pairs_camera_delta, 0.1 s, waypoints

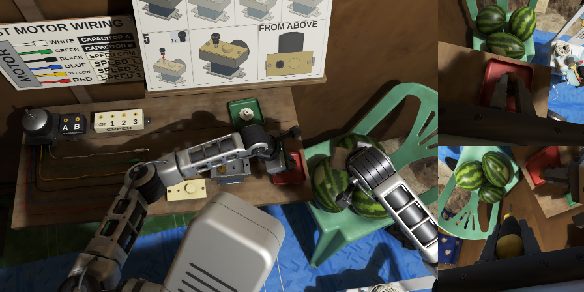R 311 31 900, 15 -4 99, -97 -21 14, 29. L 205 45 1095, 57 29 77, 10 90 -42, 14. Base. Camera 1860, 0 -41 -91

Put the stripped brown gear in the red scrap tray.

R: position x=-1 y=-1 z=+0 grip=-10 | L: position x=-1 y=+2 z=+7 rotation rx=+0.1 ry=+0.1 rz=-0.2 grip=-14 | base forward=+0 left=+0 turn_left=+0.0
